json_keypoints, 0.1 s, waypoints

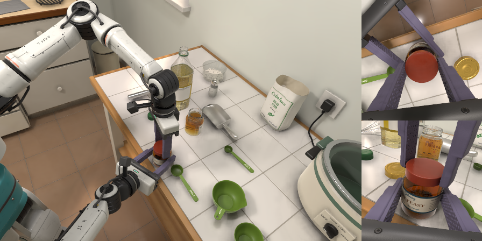R 470 357 30, 35 89 -30, 93 -37 1, 64. L 467 350 80, 1 0 -100, -58 82 0, 57. Camera 577 -125 721, -8 69 -72, 98 20 7
{"right": {"points": [427.2, 251.1, 66.2, 430.8, 373.0, 30.2, 508.9, 341.8, 30.6]}, "left": {"points": [466.3, 350.5, 199.7, 444.7, 382.0, 79.6, 489.5, 318.8, 79.9]}}

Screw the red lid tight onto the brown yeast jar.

{"right": {"points": [429.1, 250.1, 65.5, 435.3, 370.5, 30.2, 504.7, 344.0, 30.0]}, "left": {"points": [466.9, 350.1, 197.3, 449.7, 379.6, 77.4, 483.5, 321.0, 77.2]}}
